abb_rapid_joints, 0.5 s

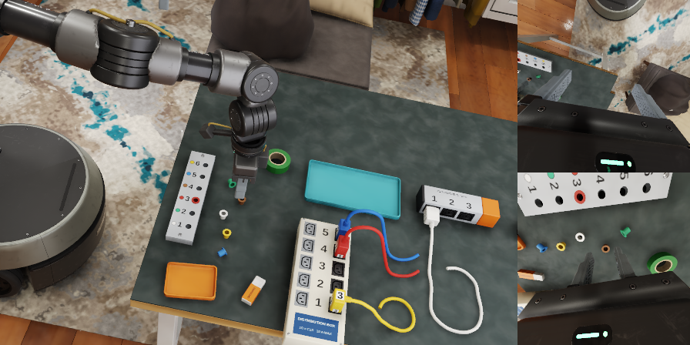R joints 94 23 -119 48 -71 20 118, 665 -352 65, 1 0 -100, 0 100 0, 38. L joints 140 -6 -127 102 -39 41 -160, 457 -3 289, 0 0 -100, 0 100 0, 110. Torso joints 628. Camera 585 -1223 1113, 8 65 -75, 99 3 14
T_ROB_R: MoveAbsJ [93.6,22.9,-118.8,48.1,-70.7,20.4,117.9], vmax, fine, tool0;
T_ROB_R: g_MoveTo 37.6;
T_ROB_L: MoveAbsJ [139.8,-5.5,-126.6,101.8,-38.9,40.8,-160.2], vmax, fine, tool0;
T_ROB_L: g_MoveTo 110.0;
Set_torso [628.2];

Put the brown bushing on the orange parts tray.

T_ROB_R: MoveAbsJ [91.9,19.3,-121.1,40.8,-70.1,23.6,115.3], vmax, fine, tool0;
T_ROB_L: MoveAbsJ [139.7,-5.5,-126.6,101.8,-38.9,40.8,-160.2], vmax, fine, tool0;
